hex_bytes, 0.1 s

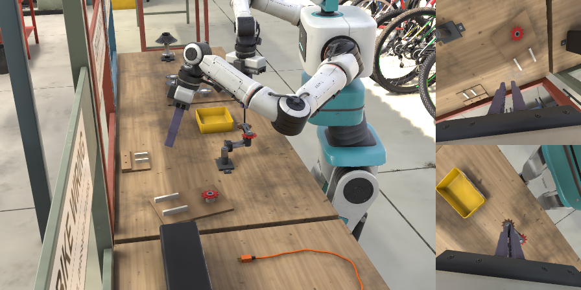R 77 646 1705, 0 100 1, 78 1 -62, 4. L -150 635 1400, -33 94 -8, -3 -10 -99, 16. Base. Camera 799, -1 42 91, 100 2 0

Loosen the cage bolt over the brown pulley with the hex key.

7FD7EF7FF8007F553EFF1800800800800800800DFE800800800
